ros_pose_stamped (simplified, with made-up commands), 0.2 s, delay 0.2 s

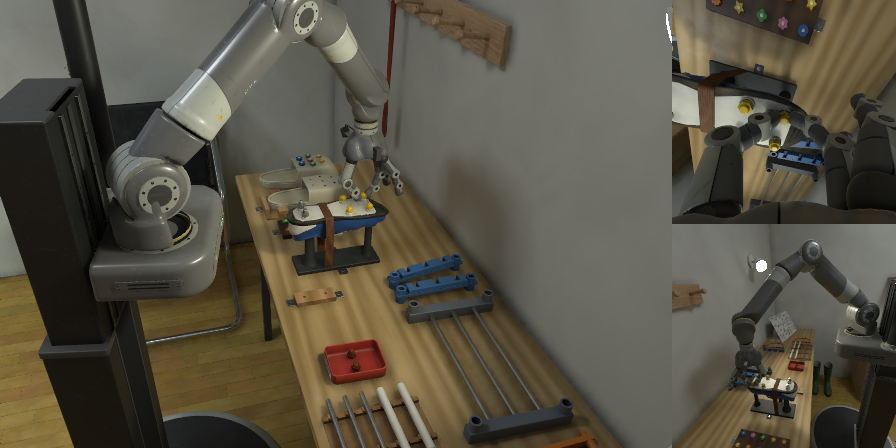R 497 396 190, 0 0 -100, 91 42 1, 10, tips 0 -17 175, 30 95 176, 0 16 177, -30 94 176. Base. Camera 305 -910 937, 8 84 -54, 100 -8 2
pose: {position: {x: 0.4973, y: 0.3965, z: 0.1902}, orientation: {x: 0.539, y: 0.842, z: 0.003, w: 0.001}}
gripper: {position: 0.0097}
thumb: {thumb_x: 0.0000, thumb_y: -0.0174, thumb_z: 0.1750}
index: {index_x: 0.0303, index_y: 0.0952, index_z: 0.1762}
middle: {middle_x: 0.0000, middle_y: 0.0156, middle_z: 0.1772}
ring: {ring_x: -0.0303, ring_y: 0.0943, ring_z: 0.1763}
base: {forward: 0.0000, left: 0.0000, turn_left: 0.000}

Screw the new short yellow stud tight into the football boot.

pose: {position: {x: 0.4970, y: 0.3956, z: 0.1909}, orientation: {x: 0.839, y: 0.545, z: -0.001, w: 0.000}}
gripper: {position: 0.0000}
thumb: {thumb_x: 0.0000, thumb_y: 0.0078, thumb_z: 0.1621}
index: {index_x: 0.0303, index_y: 0.0948, index_z: 0.1764}
middle: {middle_x: 0.0000, middle_y: -0.0239, middle_z: 0.1542}
ring: {ring_x: -0.0303, ring_y: 0.0942, ring_z: 0.1763}
base: {forward: -0.0001, left: 0.0000, turn_left: 0.000}
